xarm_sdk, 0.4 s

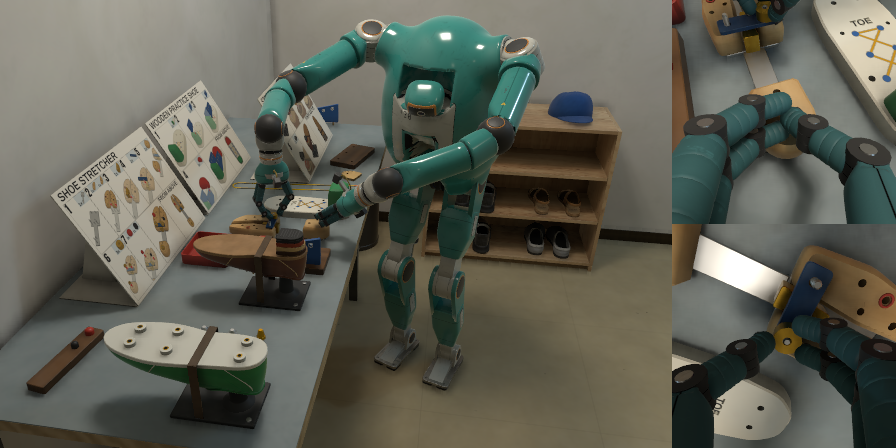R 588 -207 54, 0 0 -100, 78 -63 0, 12, tips 0 -15 145, 12 14 146, -12 15 146. L 561 -70 61, 2 -79 -61, -100 -2 0, 0, tips 0 6 145, 12 -3 146, -12 -3 146. Base. Camera 1766 738 834, -74 -47 -48, -53 85 0
right.set_servo_cartesian([587.8, -207.3, 54.2, -179.9, -0.1, 51.3])
right.set_gripper_position(83)
right.move_thumb(0.0, -14.9, 144.9)
right.move_index(11.5, 13.9, 146.3)
right.move_middle(-11.5, 15.0, 146.3)
left.set_servo_cartesian([561.1, -70.0, 61.3, 180.0, -52.2, -88.6])
left.set_gripper_position(0)
left.move_thumb(0.0, 6.0, 144.8)
left.move_index(11.5, -3.0, 146.1)
left.move_middle(-11.5, -2.7, 145.8)
base.move(0.0, 0.0, 0.0)

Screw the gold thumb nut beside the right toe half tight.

right.set_servo_cartesian([588.7, -207.2, 54.3, -179.8, -0.1, 35.6])
right.set_gripper_position(0)
right.move_thumb(0.0, 13.5, 130.0)
right.move_index(11.5, -9.3, 135.1)
right.move_middle(-11.5, -6.0, 136.3)
left.set_servo_cartesian([560.6, -69.4, 57.3, 179.7, -51.9, -88.3])
left.move_thumb(0.0, 3.9, 143.5)
left.move_index(11.5, -0.1, 145.1)
left.move_middle(-11.5, -1.4, 145.5)
base.move(-0.1, -0.2, 0.0)
